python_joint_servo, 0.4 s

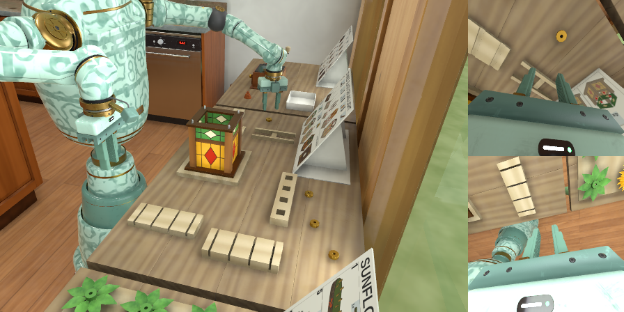R joints 40 100 -40 133 122 -96 -115, 299 -405 1043, 0 1 -100, 0 -100 -1, 24. L joints 86 47 -103 70 114 -82 -14, 543 363 900, 0 0 -100, 89 46 0, 41. Torso joints 374. Base. Camera 736 -993 1468, -21 83 -51, 97 26 3
right.servo_j([0.705, 1.745, -0.704, 2.314, 2.136, -1.684, -1.999])
right.gripper.move(0.024)
left.servo_j([1.500, 0.812, -1.789, 1.230, 1.986, -1.436, -0.252])
left.gripper.move(0.041)
torso.move(0.374)
base.move(0.000, 0.000, 0.000)

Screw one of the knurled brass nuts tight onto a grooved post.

right.servo_j([0.705, 1.745, -0.704, 2.314, 2.137, -1.685, -1.998])
left.servo_j([1.416, 0.751, -1.761, 1.036, 1.978, -1.374, -0.355])
